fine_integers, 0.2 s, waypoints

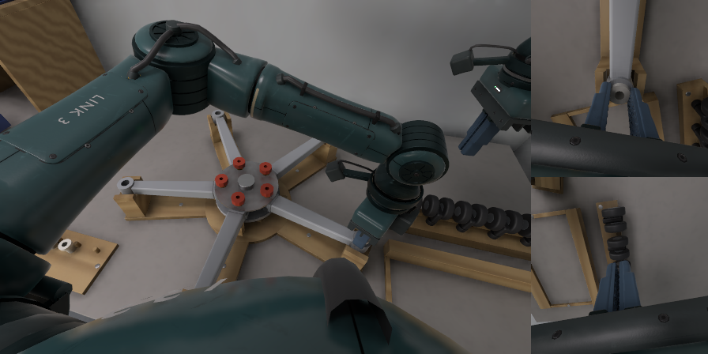R 515 -244 234, -2 1 -100, 100 9 -2, 3. L 361 -99 116, 1 -1 -100, 88 -48 1, 22. Base. Head 15 49. Camera 104 20 531, 63 17 -76, 26 -97 0
51525,-24444,23406,-20992,-23046,123,296,36123,-9929,11611,26906,15998,12,2214,0,0,0,2605,8566

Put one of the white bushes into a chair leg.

51549,-24430,23515,-20993,-23047,117,648,36125,-9928,11607,26944,15900,19,3315,-2,13,1,2598,8566
